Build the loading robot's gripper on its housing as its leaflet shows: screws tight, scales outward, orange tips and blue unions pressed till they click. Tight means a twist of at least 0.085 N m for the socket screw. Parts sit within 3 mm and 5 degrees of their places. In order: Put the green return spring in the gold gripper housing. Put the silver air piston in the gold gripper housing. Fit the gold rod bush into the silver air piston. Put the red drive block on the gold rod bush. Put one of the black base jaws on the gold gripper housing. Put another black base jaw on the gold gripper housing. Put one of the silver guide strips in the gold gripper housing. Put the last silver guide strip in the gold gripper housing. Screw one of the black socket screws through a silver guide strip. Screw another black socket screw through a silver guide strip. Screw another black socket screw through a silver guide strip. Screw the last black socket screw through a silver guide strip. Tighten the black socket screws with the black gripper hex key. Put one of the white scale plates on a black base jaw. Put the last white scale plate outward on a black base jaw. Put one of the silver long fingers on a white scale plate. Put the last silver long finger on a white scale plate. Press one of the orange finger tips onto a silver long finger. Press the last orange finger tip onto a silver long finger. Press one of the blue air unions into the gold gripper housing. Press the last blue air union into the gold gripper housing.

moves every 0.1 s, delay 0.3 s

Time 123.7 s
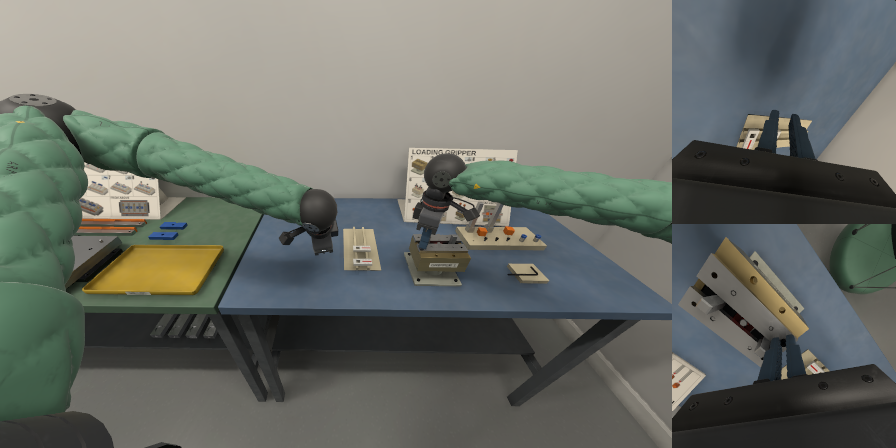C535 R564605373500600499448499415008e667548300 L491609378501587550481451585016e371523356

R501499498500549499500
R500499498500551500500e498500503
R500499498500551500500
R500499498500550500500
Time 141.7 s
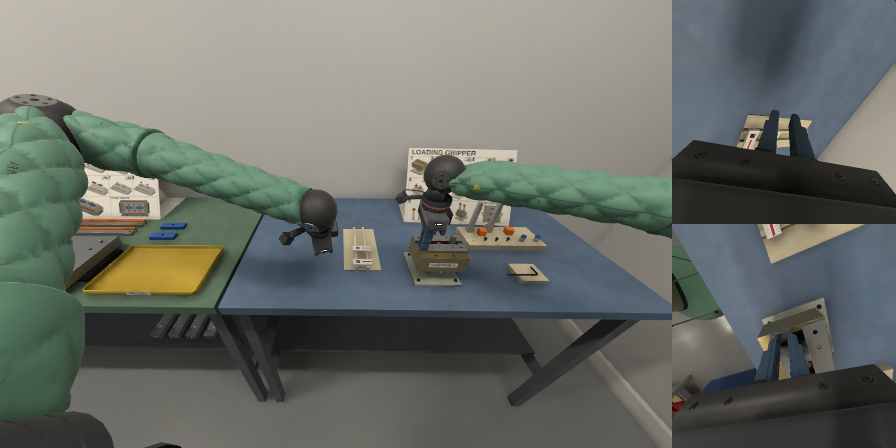C535 R564606373500600500505500600013e666545300 L491609378501587550481451585016e371523356

R500499499500449500500e498503503
R500499499500450500500
R500498499500450500500
R500499499500451500500
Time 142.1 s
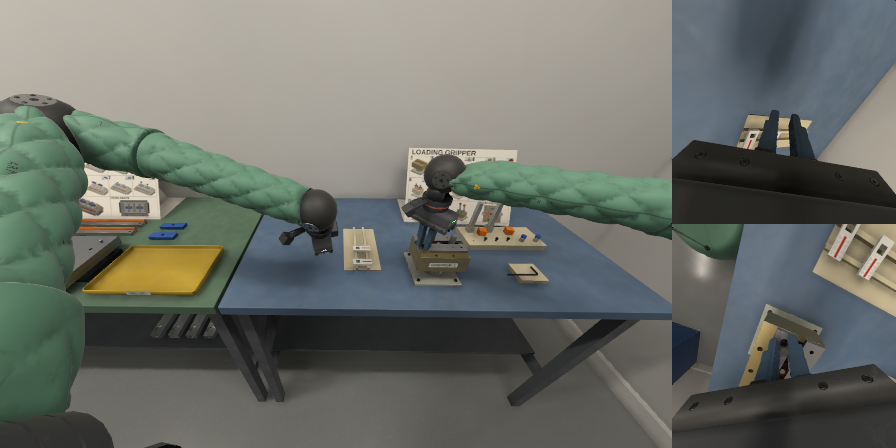C535 R564606373500600500433500575013e667546300 L491609378501587550481451585016e371523356

R500499499500449500500e498502503
R500498499500450500500
R500498499500449500500
R500499499500449501500
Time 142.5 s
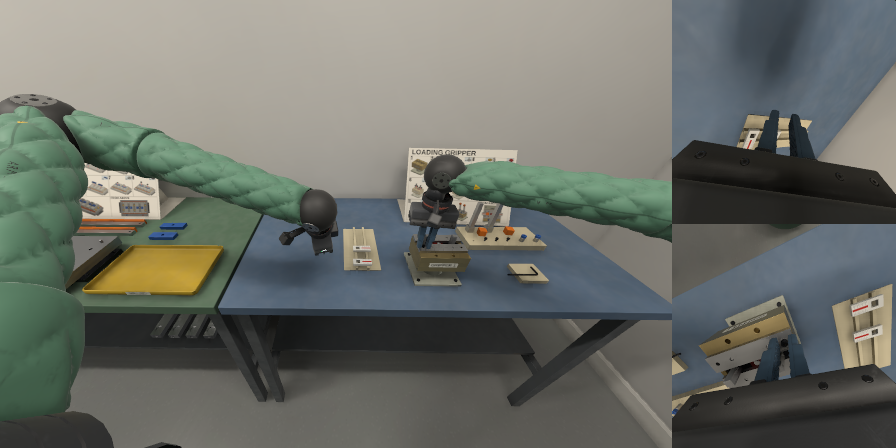C535 R564606373500600500400500507013e667547300 L491609378501587550481451585016e371523356

R500499499500450501500e499505502
R501499498500450500500
R500499498500450500500
R500499499500451500500e496503504
